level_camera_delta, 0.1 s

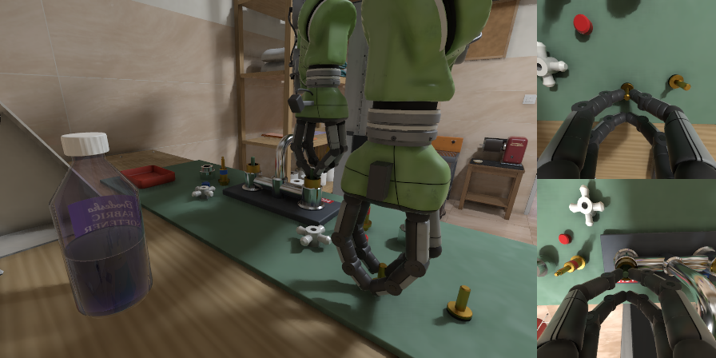R 97 131 492, 0 100 0, -76 0 65, 3, tips 18 -10 146, 18 9 146, -18 4 146, -18 -6 146. L 123 187 245, 0 100 0, 76 0 -65, 3, tips 19 10 146, 18 -9 147, -18 -6 146, -18 5 146. Base. Camera 228, 0 30 95, 100 0 0

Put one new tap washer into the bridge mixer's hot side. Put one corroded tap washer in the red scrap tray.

R500500500500500500497t500515492i500477488m500479488r500521489 L500500500500500500497t500489495i500516493m500513494r500487494 B500500500
